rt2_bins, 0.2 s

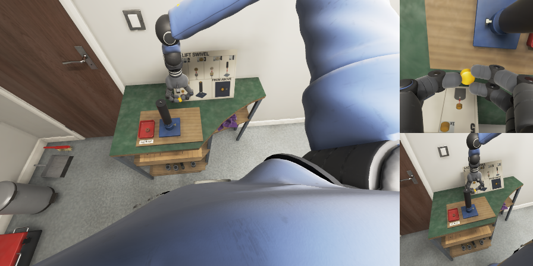R 683 -56 151, 1 1 -100, 17 99 1, 11, tips 0 -19 158, 15 16 161, -15 15 160. Base. Camera 120 -22 761, 46 -13 -88, -26 -96 0

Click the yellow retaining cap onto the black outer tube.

0 120 138 162 128 128 128 255 128 128 128 128 128 128 128 128 128 128 128 128
